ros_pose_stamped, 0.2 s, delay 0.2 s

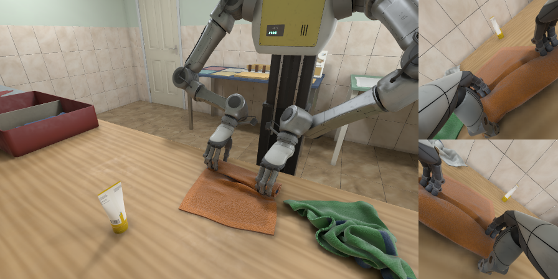R 430 -119 20, 6 -1 -100, 98 -17 7, 58, tips 13 14 134, 25 88 135, 6 88 135, -11 89 132. L 463 75 19, 6 -1 -100, -98 17 -6, 69, tips 12 -9 134, 25 -94 136, 6 -94 135, -11 -94 131. Base. Camera 1045 192 473, -77 -45 -45, -50 86 -1
right_pose: {position: {x: 0.4296, y: -0.1192, z: 0.0203}, orientation: {x: 0.764, y: 0.645, z: 0.021, w: 0.026}}
right_gripper: {position: 0.0576}
right_thumb: {thumb_x: 0.0126, thumb_y: 0.0141, thumb_z: 0.1340}
right_index: {index_x: 0.0250, index_y: 0.0878, index_z: 0.1352}
right_middle: {middle_x: 0.0063, middle_y: 0.0878, middle_z: 0.1349}
right_ring: {ring_x: -0.0112, ring_y: 0.0890, ring_z: 0.1316}
left_pose: {position: {x: 0.4626, y: 0.0751, z: 0.0188}, orientation: {x: -0.645, y: 0.764, z: -0.021, w: 0.019}}
left_gripper: {position: 0.0689}
left_thumb: {thumb_x: 0.0117, thumb_y: -0.0085, thumb_z: 0.1340}
left_index: {index_x: 0.0246, index_y: -0.0936, index_z: 0.1357}
left_middle: {middle_x: 0.0063, middle_y: -0.0937, middle_z: 0.1350}
left_ring: {ring_x: -0.0112, ring_y: -0.0941, ring_z: 0.1313}
base: {forward: 0.0000, left: 0.0000, turn_left: 0.000}

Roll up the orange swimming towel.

right_pose: {position: {x: 0.4356, y: -0.1137, z: 0.0181}, orientation: {x: 0.765, y: 0.644, z: 0.019, w: 0.020}}
right_gripper: {position: 0.0464}
right_thumb: {thumb_x: 0.0136, thumb_y: 0.0191, thumb_z: 0.1340}
right_index: {index_x: 0.0248, index_y: 0.0809, index_z: 0.1351}
right_middle: {middle_x: 0.0061, middle_y: 0.0821, middle_z: 0.1354}
right_ring: {ring_x: -0.0112, ring_y: 0.0821, ring_z: 0.1316}
left_pose: {position: {x: 0.4696, y: 0.0816, z: 0.0181}, orientation: {x: -0.646, y: 0.763, z: -0.019, w: 0.018}}
left_gripper: {position: 0.0589}
left_thumb: {thumb_x: 0.0128, thumb_y: -0.0135, thumb_z: 0.1340}
left_index: {index_x: 0.0247, index_y: -0.0895, index_z: 0.1357}
left_middle: {middle_x: 0.0064, middle_y: -0.0867, middle_z: 0.1350}
left_ring: {ring_x: -0.0112, ring_y: -0.0872, ring_z: 0.1313}
